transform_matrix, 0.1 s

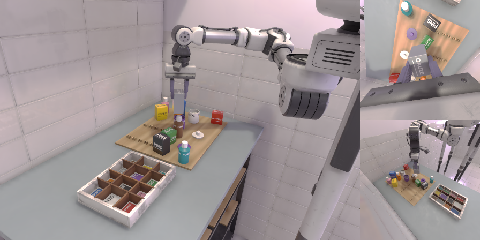R 677 -34 222, 0 -1 -100, 74 67 0, 39. Base. Camera 140 711 562, 52 -74 -44, -80 -60 6
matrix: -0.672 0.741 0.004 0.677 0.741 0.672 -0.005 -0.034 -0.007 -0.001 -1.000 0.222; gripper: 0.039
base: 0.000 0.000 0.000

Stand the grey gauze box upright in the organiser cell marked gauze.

matrix: -0.597 0.802 0.003 0.678 0.802 0.597 -0.001 0.019 -0.003 0.002 -1.000 0.224; gripper: 0.029
